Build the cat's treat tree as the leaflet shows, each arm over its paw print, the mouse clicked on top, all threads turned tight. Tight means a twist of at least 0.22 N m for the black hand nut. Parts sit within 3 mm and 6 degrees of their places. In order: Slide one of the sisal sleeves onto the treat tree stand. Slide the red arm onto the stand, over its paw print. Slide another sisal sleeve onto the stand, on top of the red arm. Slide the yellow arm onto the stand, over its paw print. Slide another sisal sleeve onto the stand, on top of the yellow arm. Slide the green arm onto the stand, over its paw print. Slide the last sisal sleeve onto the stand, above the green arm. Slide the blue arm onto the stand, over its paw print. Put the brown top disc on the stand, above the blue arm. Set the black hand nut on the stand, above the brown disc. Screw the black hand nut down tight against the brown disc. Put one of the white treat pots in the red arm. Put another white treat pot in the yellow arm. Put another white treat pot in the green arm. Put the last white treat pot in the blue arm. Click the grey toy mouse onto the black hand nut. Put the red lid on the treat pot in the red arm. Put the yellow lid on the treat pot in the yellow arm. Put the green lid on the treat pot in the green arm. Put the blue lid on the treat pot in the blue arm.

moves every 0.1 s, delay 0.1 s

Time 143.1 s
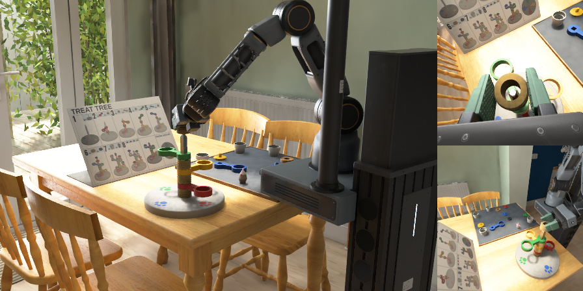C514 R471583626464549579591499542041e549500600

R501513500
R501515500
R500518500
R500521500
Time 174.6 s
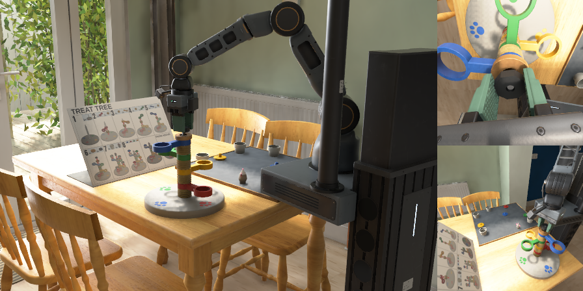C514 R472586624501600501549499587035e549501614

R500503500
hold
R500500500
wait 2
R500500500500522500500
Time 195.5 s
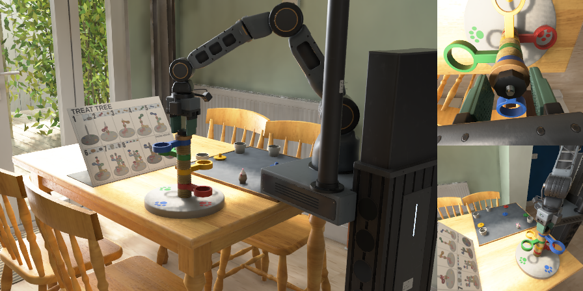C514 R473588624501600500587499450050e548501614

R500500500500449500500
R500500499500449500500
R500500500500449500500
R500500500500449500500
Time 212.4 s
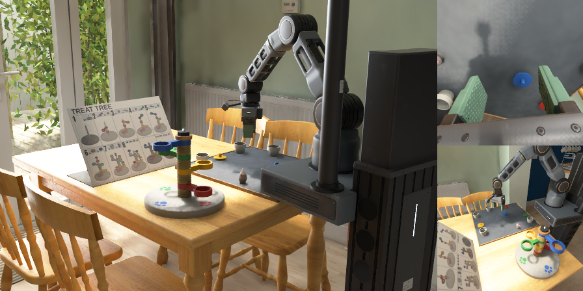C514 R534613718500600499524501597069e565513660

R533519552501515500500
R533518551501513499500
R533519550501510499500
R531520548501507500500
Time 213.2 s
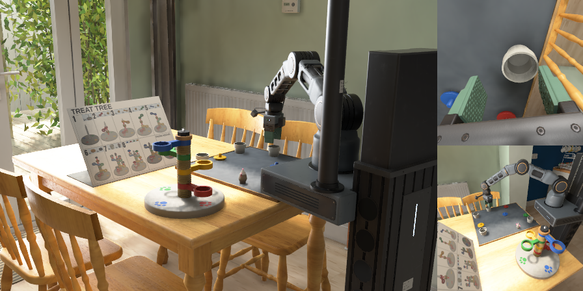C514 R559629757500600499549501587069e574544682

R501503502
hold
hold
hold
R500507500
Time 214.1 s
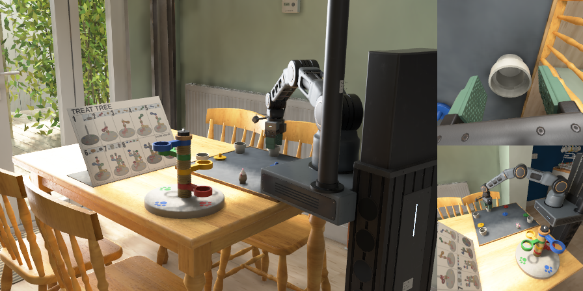C514 R559636758500600500548500588069e574549684

hold
hold
R501500500500501500473
hold
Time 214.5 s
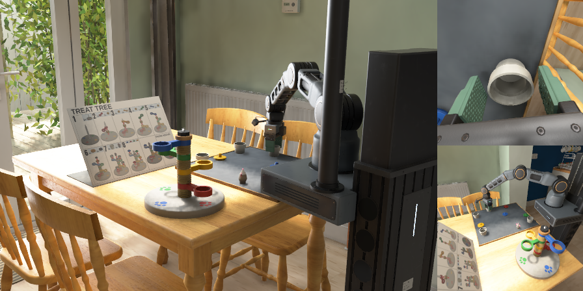C514 R559638758500600500549500587069e574549684

R500500500
hold
hold
hold
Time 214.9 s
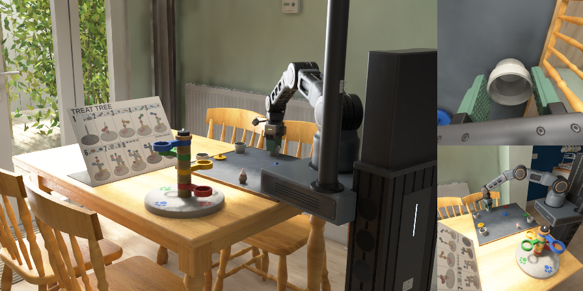C514 R559638758500600500549500587054e574549684

hold
hold
R500491498
R499481494
R496474479500499500500
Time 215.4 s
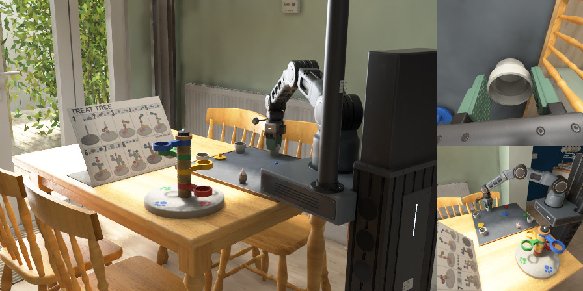C514 R559634757500600500549500587053e574545682

R494473462500498500500
R492475450500496500500
R491480444499494500500
R491484441499491500500
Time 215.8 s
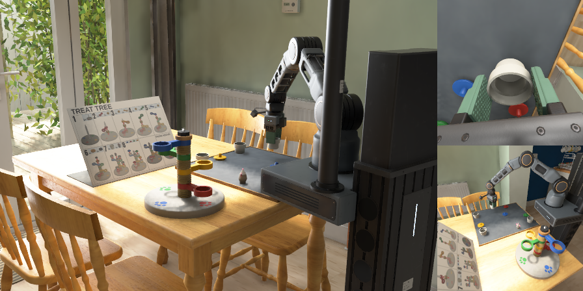C514 R556623736500600501544499590053e573522670

R491485441499489500500
R490486441499488500500
R489486440499486500500
R488486442499485500500
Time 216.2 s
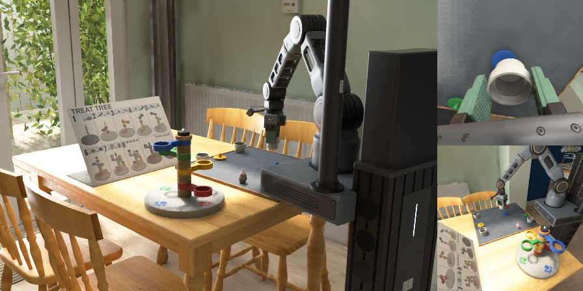C514 R552617713500600501529499596053e572509658

R486486442499484500500
R483486443499484500500
R480486443499484500500
R477486444499484500500
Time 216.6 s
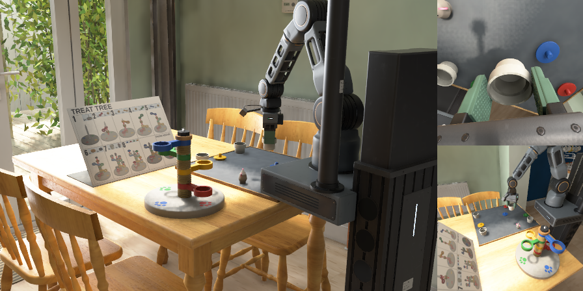C514 R545610685500600500503500600053e573496636

R475486445499484500500
R473486447499485500500
R470486449499485500500
R467485450499484500500
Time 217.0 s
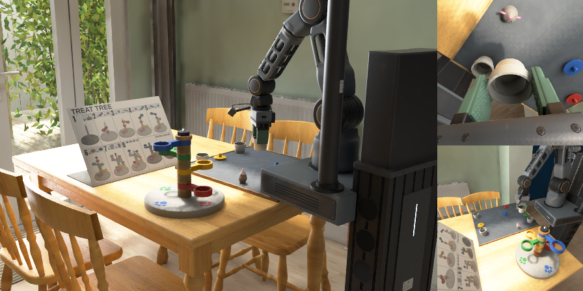C514 R533604661501600501479500598053e575492621

R465485452499484500500
R463486453499484501500
R461486454499484501500
R460486455499485500500
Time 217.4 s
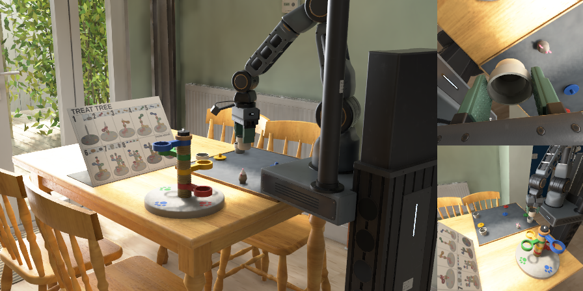C514 R518598640500600501456499590053e575491615

R459487456499485500500
R458493456499486500500
R458500455499488500500
R461515459499491501500
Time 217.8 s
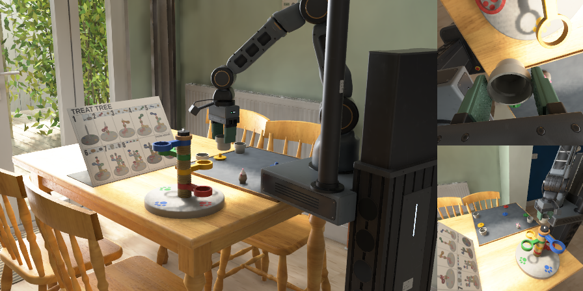C514 R502594623501600501440500580053e569492613

R466529464500493501500
R476540474500495501500
R486545485499496501500
R493537493
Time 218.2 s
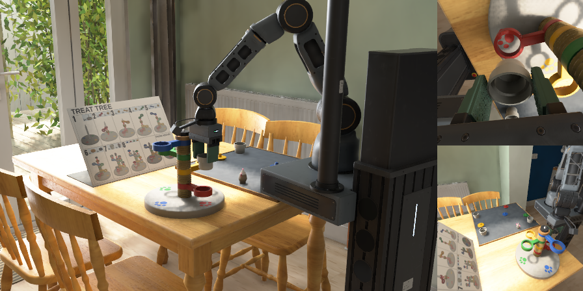C514 R489611609500600500432500574053e549500609

R497525497
R499513499500500500500
hold
hold
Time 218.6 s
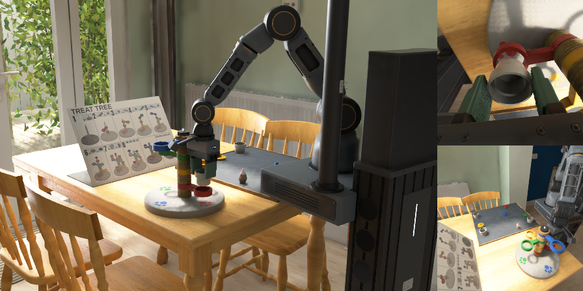C514 R489617608500600500432500573053e544503609

hold
R499505500
R499511500
R499514500
R499513500
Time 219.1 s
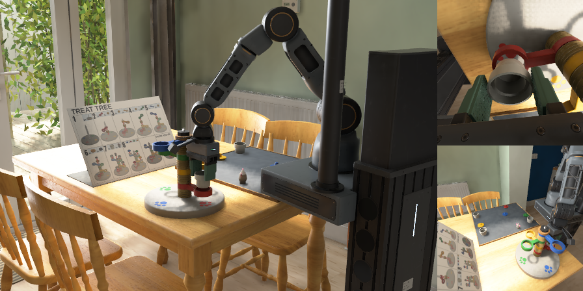C514 R488621608500600500432500573053e541505609

R500513500
R500513500
R500510501
R500506501500500500516
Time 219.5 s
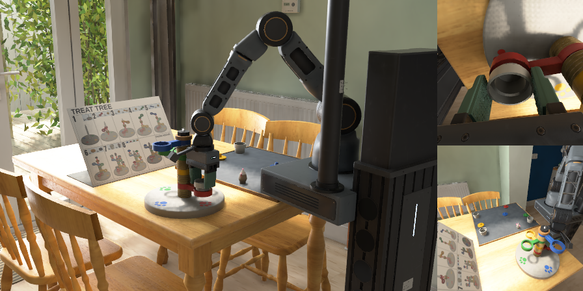C514 R488627608500600500432500573053e538508609

hold
hold
hold
R500500500
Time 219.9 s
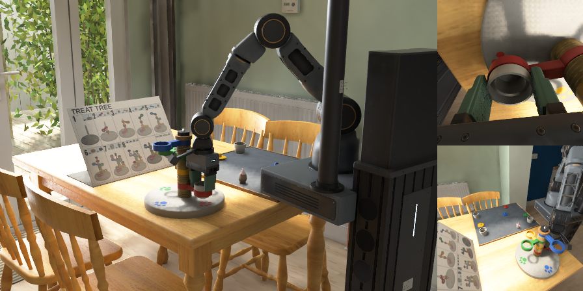C514 R488628609500600500432500573060e537508609

hold
hold
hold
R501490499
R503478499
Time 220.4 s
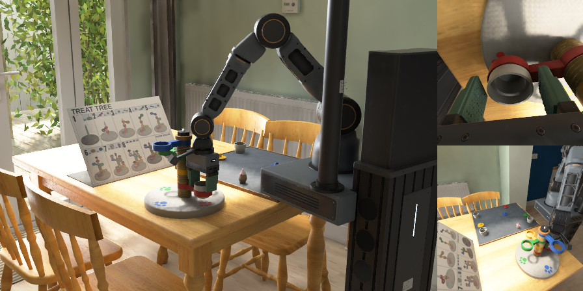C514 R488627608501600500432500573069e538508609

R508463503500501500500
R514455510500503501500
R520457522499506501500
R524466534499508501500
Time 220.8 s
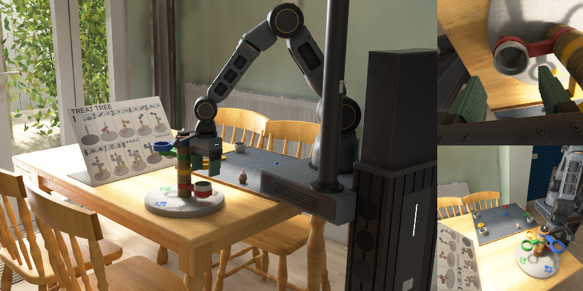C514 R491613610499600500433499575069e549500609

R518480547498512502500
R511492556498515502500
R503501561498517502500
R497506562499518503500
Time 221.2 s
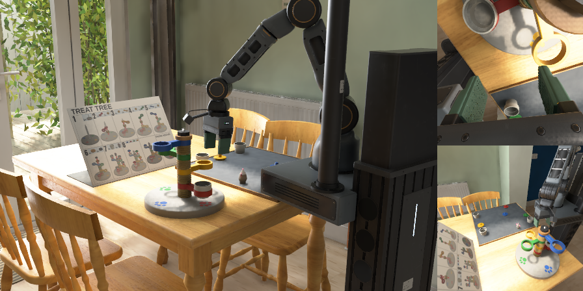C514 R499603633495600497450500587069e561495618

R494510562499518504500
R491512563499519504500
R489513563500519504500
R489514562500518504500
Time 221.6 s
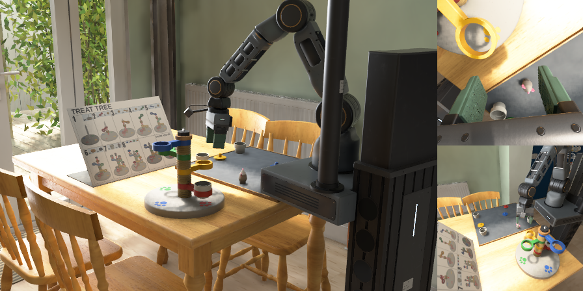C514 R496607660489599497477501597069e554501631

R488515561500518505500
R487516562501519505500
R487516562501519504500
R487516562501518504500
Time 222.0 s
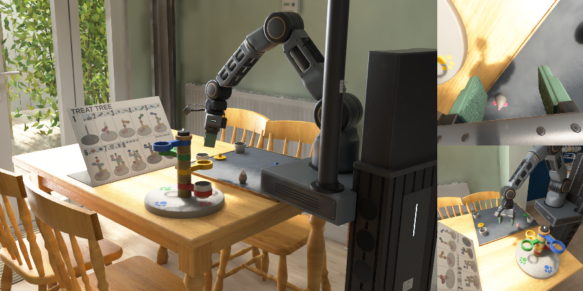C514 R490613687482598501505500600069e548512646

R487516562501516504500
R488517560501513503500
R489520556502509502500
R490523550502505502500
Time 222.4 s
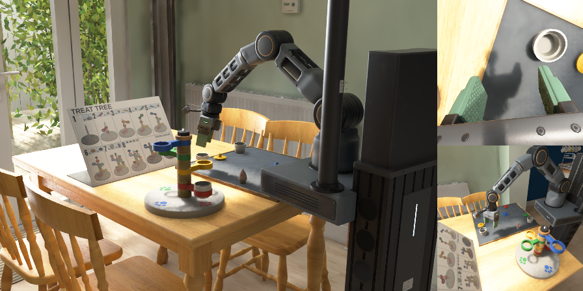C514 R484620713478597506526500597069e543529659

R493522533501503501500
R497519516
R499511506
R500504502
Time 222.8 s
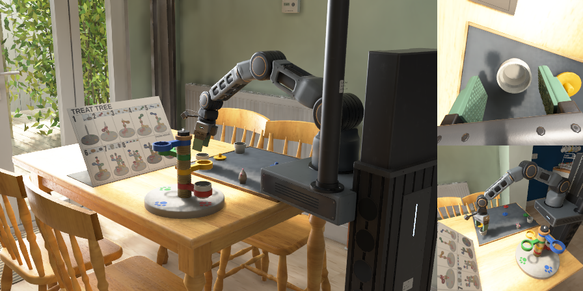C514 R482629725478597507530500595069e541540665

hold
hold
R500508501
R500515501
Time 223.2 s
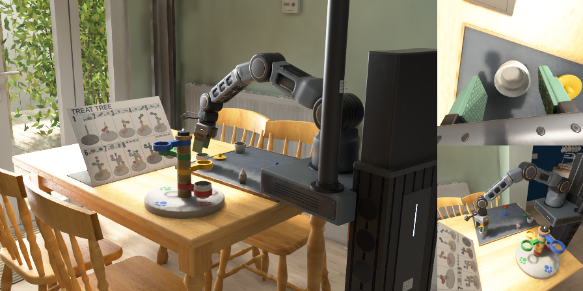C514 R482630726477597508530499595069e541541665

R500517500
R500515500
R500508500
R500503500
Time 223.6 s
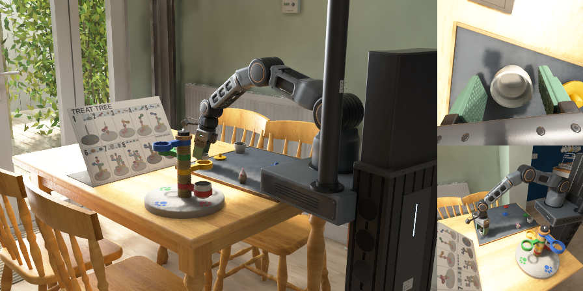C514 R482637726477597507530500595069e540545666

hold
R500500500500500500473
hold
hold
hold
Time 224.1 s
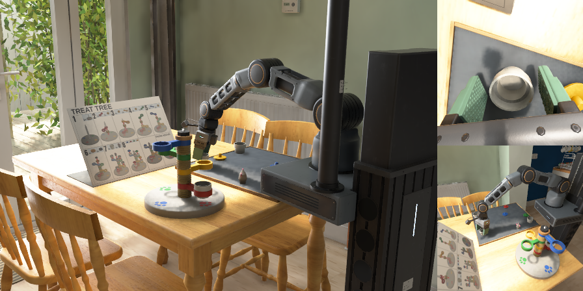C514 R482637726477597508530500595069e540545666

hold
hold
hold
hold
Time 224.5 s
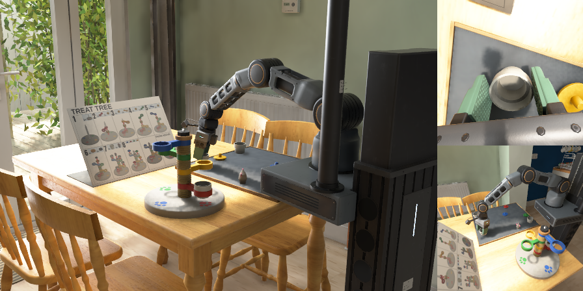C514 R482637726477597508530500595053e540545666

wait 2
R500490499
R500479497
R501468487500499500500
R501462475500497500500
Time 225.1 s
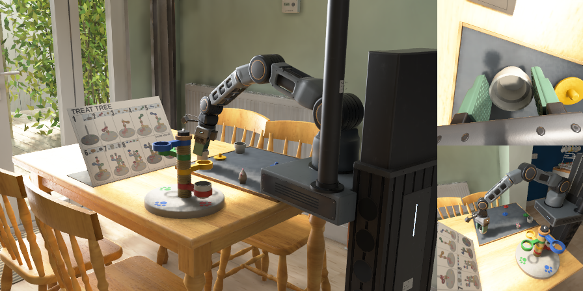C514 R482628723477597508529499596053e542537664

R501464461500494500500
R502471449499492500500
R503479443499491500500
R503484441499490499500
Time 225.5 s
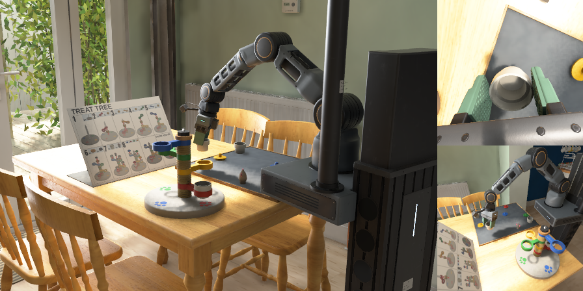C514 R483615703476597505519499598053e545518651

R502487440499489499500
R502488440500489500500
R503488439500490500500
R503488439499490499500
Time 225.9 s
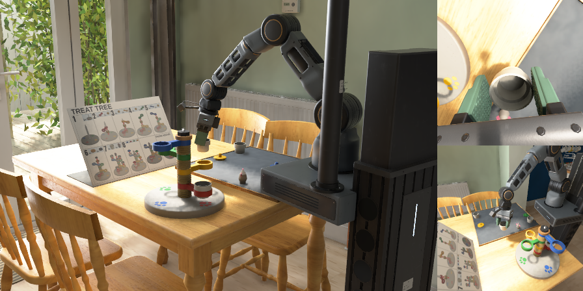C514 R484609676475597502503499600053e549506637

R503488440499490499500
R503488441499490500500
R503490443499493500500
R502494449500496500500
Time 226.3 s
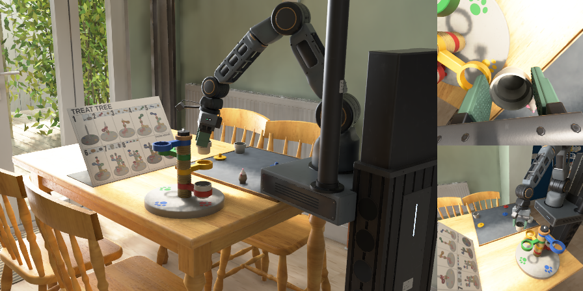C514 R485605654476597499491499600053e554500627

R501499463
R501503477
R501504490
R500502497
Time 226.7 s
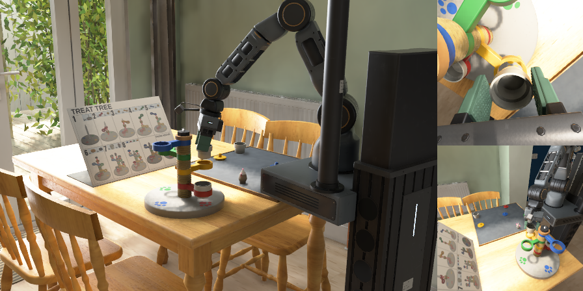C514 R486605639476597498488499599053e556497620

hold
hold
R500505500499500500500
R499510500499500499500
R499513501
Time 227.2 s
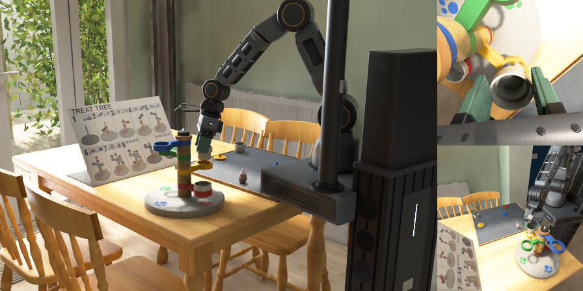C514 R486606639476597497488500599053e554498621

R500513500
R501513500
R500512500
R500509500
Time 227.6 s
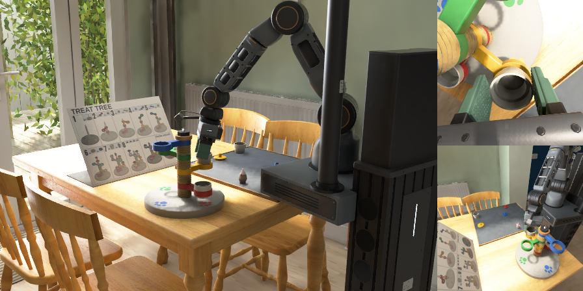C514 R486612639477597497488500599053e551501622

R500506500500500500516
hold
hold
hold
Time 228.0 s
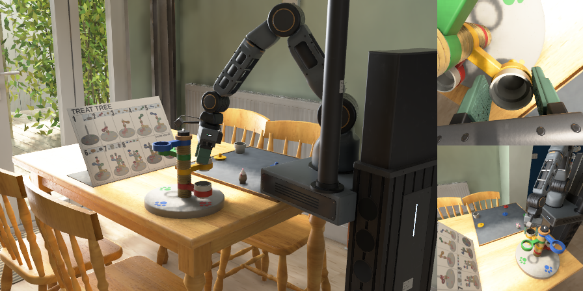C514 R486614639477597497488500599063e550501623

R500500500
hold
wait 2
R500490501
R501481503
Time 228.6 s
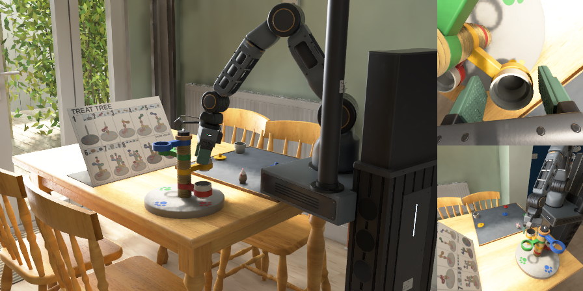C514 R486614639477597497488500599069e550501623

R505480514
R508484529500501501500
R512492545500503501500
R515500556500506501500
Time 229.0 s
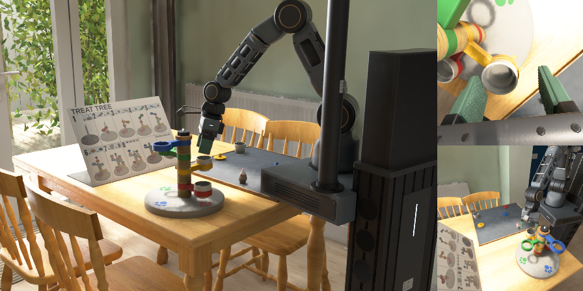C514 R488606648476597498490500599069e556499625

R516507560500509502500
R516510562500512503500
R517511562501514503500
R517511562501515503500
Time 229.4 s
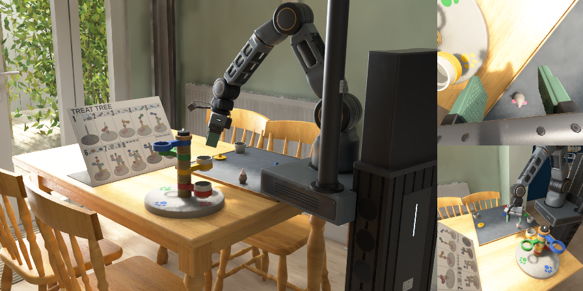C514 R495609675472596501505501600069e556502637

R517511562501515504500
R516511562501515504500
R516511562502515504500
R517511562502515503500
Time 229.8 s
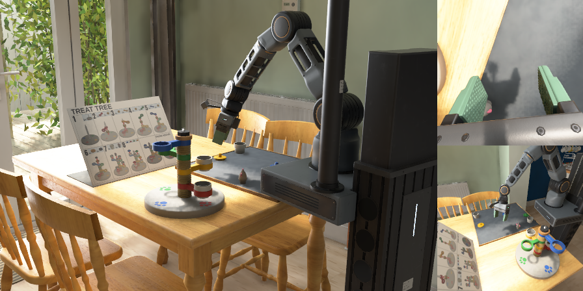C514 R502614703468594508527501596069e557510651

R517511562502516503500
R517511562502516504500
R517511562503515503500
R516511562503515503500
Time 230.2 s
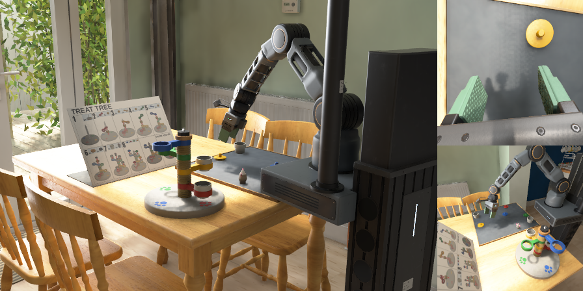C514 R509618727466592517546501589069e559518661

R516511562502513503500
R517511562502510502500
R516512558502508501500
R513513552502505501500
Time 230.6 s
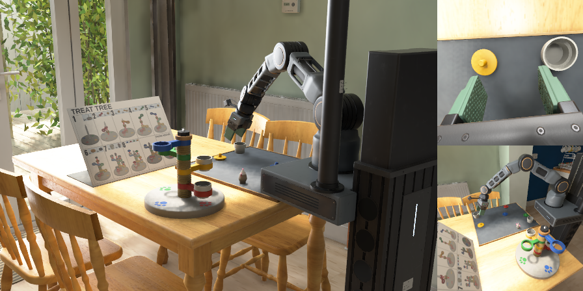C514 R517623757467591526563500578069e562539677

R509513537
R505513522
R502508510501501500500
R500503503
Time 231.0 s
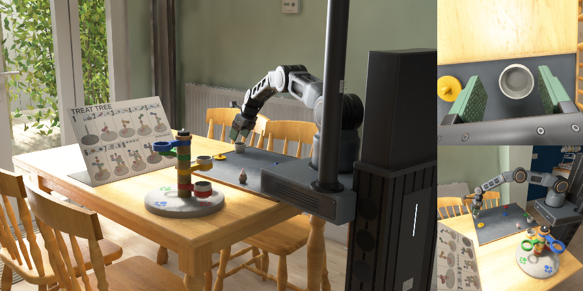C514 R521629772467590528565500576069e564555682

hold
hold
hold
hold
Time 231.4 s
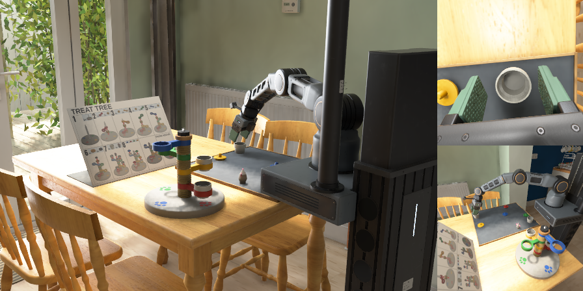C514 R521629772467590529566500575069e564555682

R500507500
R500514500
R501517500
R501515500
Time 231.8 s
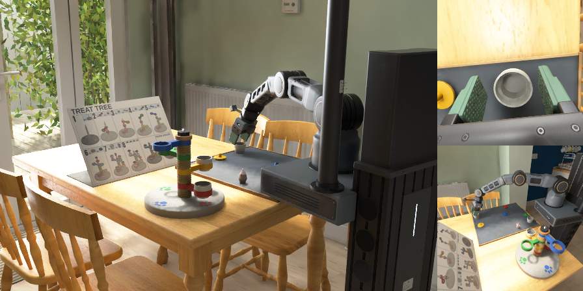C514 R521634772467590529566500575069e563558683

R500508500
hold
hold
R500500500500500500473
hold
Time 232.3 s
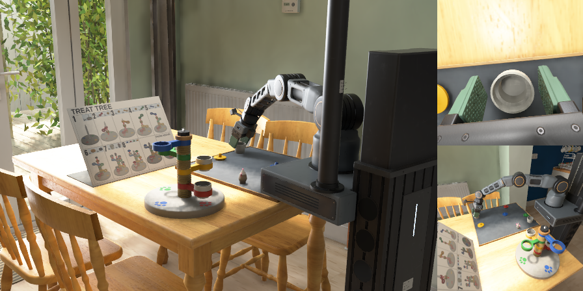C514 R521636772467590529566499575069e563560683

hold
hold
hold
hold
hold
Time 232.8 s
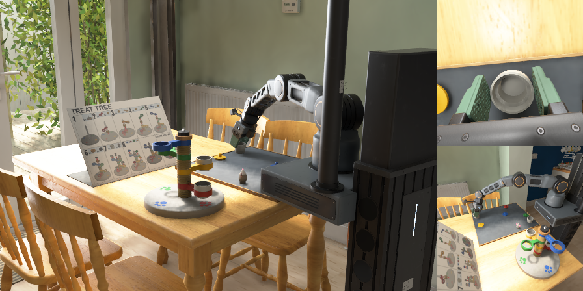C514 R521636772467590529566499575053e563560683

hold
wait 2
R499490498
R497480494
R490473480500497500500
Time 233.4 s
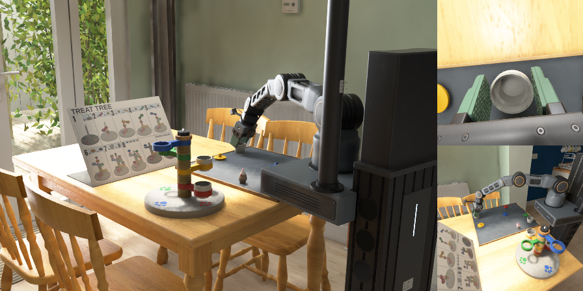C514 R521633771467590529566499575053e563555682

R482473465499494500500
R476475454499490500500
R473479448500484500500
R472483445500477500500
